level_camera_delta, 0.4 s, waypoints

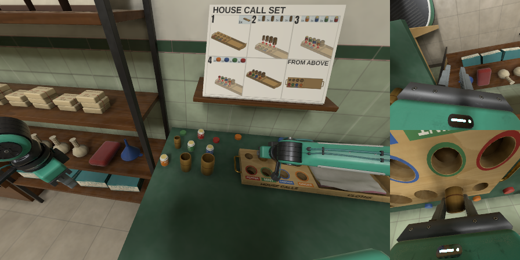R 326 534 463, 6 77 64, -100 -1 10, 41. L -389 417 249, -1 99 13, -88 -7 47, 24. Base. Head -8 40. Camera 1416, 0 64 76, 100 0 0

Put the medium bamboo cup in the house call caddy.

R500498498500500500514 L500500500 B500500500
